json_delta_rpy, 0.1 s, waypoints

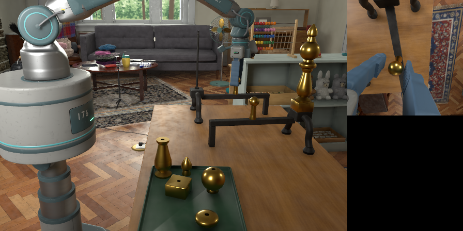R 647 380 139, 0 0 -100, 7 100 0, 46. Base. Camera 765 -894 439, -28 90 -34, 96 29 0

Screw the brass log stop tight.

{"arm": {"position": {"x": -8.8, "y": -2.1, "z": 0.6}, "rotation": {"roll": -0.1, "pitch": 0.1, "yaw": 26.5}}, "base": {"forward": 0.7, "left": 0.5, "turn_left": 0.0}}
